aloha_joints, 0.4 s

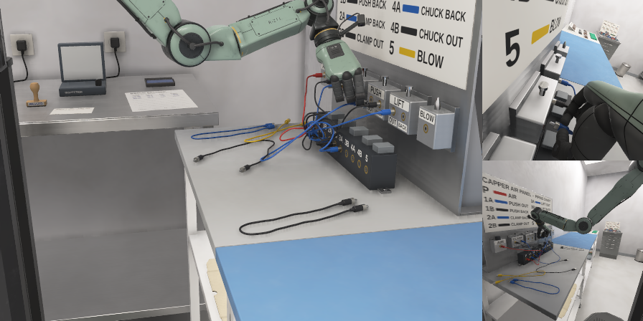R joints -10 34 73 -38 -101 104, 737 -20 152, 29 1 -96, -14 -99 -5, 0, tips 22 43 128, 25 68 130, 8 54 75, -14 51 67. Torso joints 764. Base. Camera 219 -1326 477, 17 93 -32, 98 -18 -1
[-0.173, 0.601, 1.277, -0.669, -1.767, 1.811, 0.00, 0.022, 0.043, 0.128, 0.025, 0.068, 0.130, 0.008, 0.054, 0.075, -0.014, 0.051, 0.067, 0.764, 0.000, 0.000, 0.000]

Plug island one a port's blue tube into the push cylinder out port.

[-0.156, 0.623, 1.261, -0.641, -1.755, 1.706, 0.00, 0.024, 0.053, 0.124, 0.026, 0.058, 0.125, 0.008, 0.054, 0.075, -0.014, 0.051, 0.067, 0.764, 0.000, 0.000, 0.000]
